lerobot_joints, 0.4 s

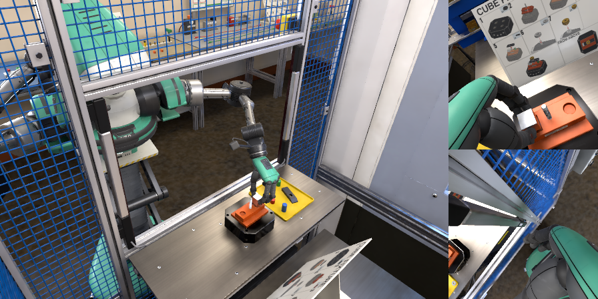R joints 107 58 -32 139 -58 109 -7, 281 -106 378, 18 79 -58, 35 -60 -72, 96, tips 15 -12 123, 21 106 124, 4 106 125, -13 107 122, -28 104 102. L joints 63 78 -53 115 65 -56 52, 540 289 104, 4 -25 -97, -99 -13 -1, 20, tips 15 -28 124, 24 -63 126, 6 -63 125, -10 -42 56, -22 -42 51. Torso joints 190. Base. Camera 1100 -258 821, -67 48 -56, 57 82 2
{"right_j1.pos": 107.3, "right_j2.pos": 57.7, "right_j3.pos": -32.3, "right_j4.pos": 138.9, "right_j5.pos": -57.9, "right_j6.pos": 108.6, "right_j7.pos": -7.2, "right_grip.pos": 100, "right_thumb_x.pos": 15.0, "right_thumb_y.pos": -12.0, "right_thumb_z.pos": 123.1, "right_index_x.pos": 21.1, "right_index_y.pos": 105.7, "right_index_z.pos": 124.2, "right_middle_x.pos": 4.0, "right_middle_y.pos": 106.2, "right_middle_z.pos": 125.3, "right_ring_x.pos": -12.5, "right_ring_y.pos": 106.7, "right_ring_z.pos": 121.6, "right_little_x.pos": -28.1, "right_little_y.pos": 104.4, "right_little_z.pos": 102.2, "left_j1.pos": 62.5, "left_j2.pos": 78.3, "left_j3.pos": -53.3, "left_j4.pos": 115.5, "left_j5.pos": 65.2, "left_j6.pos": -55.9, "left_j7.pos": 52.0, "left_grip.pos": 21, "left_thumb_x.pos": 15.2, "left_thumb_y.pos": -28.0, "left_thumb_z.pos": 124.2, "left_index_x.pos": 23.5, "left_index_y.pos": -63.1, "left_index_z.pos": 125.5, "left_middle_x.pos": 5.6, "left_middle_y.pos": -63.3, "left_middle_z.pos": 125.4, "left_ring_x.pos": -10.4, "left_ring_y.pos": -42.2, "left_ring_z.pos": 55.8, "left_little_x.pos": -22.2, "left_little_y.pos": -42.0, "left_little_z.pos": 50.9, "t1.pos": 190.4, "forward.pos": 0.0, "left.pos": 0.0, "turn_left.pos": 0.0}

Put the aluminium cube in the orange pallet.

{"right_j1.pos": 107.3, "right_j2.pos": 57.7, "right_j3.pos": -32.2, "right_j4.pos": 138.9, "right_j5.pos": -57.9, "right_j6.pos": 108.6, "right_j7.pos": -7.1, "right_grip.pos": 100, "right_thumb_x.pos": 14.9, "right_thumb_y.pos": -11.9, "right_thumb_z.pos": 123.1, "right_index_x.pos": 21.1, "right_index_y.pos": 105.6, "right_index_z.pos": 124.2, "right_middle_x.pos": 3.9, "right_middle_y.pos": 106.2, "right_middle_z.pos": 125.3, "right_ring_x.pos": -12.6, "right_ring_y.pos": 106.7, "right_ring_z.pos": 121.6, "right_little_x.pos": -28.2, "right_little_y.pos": 104.3, "right_little_z.pos": 102.2, "left_j1.pos": 62.1, "left_j2.pos": 77.9, "left_j3.pos": -53.7, "left_j4.pos": 115.4, "left_j5.pos": 63.9, "left_j6.pos": -56.0, "left_j7.pos": 52.5, "left_grip.pos": 6, "left_thumb_x.pos": 17.0, "left_thumb_y.pos": -44.8, "left_thumb_z.pos": 119.1, "left_index_x.pos": 22.8, "left_index_y.pos": -53.4, "left_index_z.pos": 122.7, "left_middle_x.pos": 5.8, "left_middle_y.pos": -55.5, "left_middle_z.pos": 122.4, "left_ring_x.pos": -10.6, "left_ring_y.pos": -42.4, "left_ring_z.pos": 55.6, "left_little_x.pos": -21.6, "left_little_y.pos": -42.1, "left_little_z.pos": 51.3, "t1.pos": 190.4, "forward.pos": 0.0, "left.pos": 0.1, "turn_left.pos": 0.0}
